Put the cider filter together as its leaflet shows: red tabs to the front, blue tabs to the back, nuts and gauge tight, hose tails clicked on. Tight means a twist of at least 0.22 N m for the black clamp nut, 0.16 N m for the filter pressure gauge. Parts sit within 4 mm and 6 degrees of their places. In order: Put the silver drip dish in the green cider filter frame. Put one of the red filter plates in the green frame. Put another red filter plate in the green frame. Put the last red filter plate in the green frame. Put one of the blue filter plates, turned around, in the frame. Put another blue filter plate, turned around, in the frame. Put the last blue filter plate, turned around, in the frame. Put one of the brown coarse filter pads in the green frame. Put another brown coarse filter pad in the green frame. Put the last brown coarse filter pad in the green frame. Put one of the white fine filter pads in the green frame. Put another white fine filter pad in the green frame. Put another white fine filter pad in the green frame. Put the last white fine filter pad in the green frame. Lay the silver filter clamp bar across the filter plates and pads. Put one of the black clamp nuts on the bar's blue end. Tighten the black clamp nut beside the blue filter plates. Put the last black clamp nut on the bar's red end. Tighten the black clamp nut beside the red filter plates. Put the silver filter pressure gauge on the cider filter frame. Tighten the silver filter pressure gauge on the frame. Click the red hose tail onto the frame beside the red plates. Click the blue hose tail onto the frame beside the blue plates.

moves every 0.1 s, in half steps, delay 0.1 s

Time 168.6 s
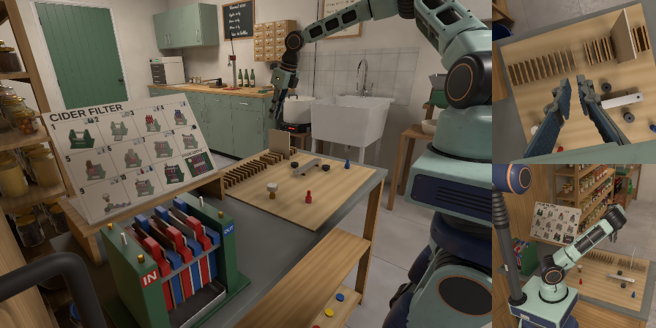C522 R528558522476595521566500575014e618471464

R540520605499500497500
R536528599e483568532
R530536589501500498500e478570529
R526548569
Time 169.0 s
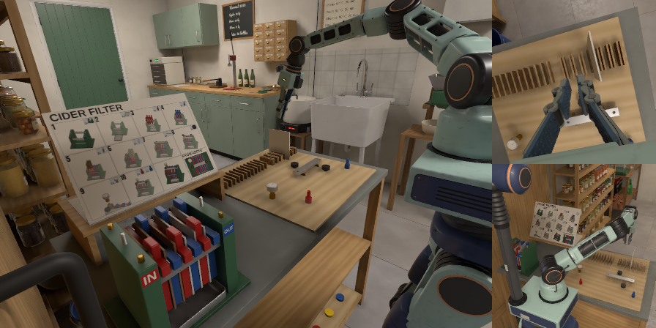C522 R537563544477596519565501576014e614486471

R515558545503500499500
R507560523503500499500
R501556509
R499548502
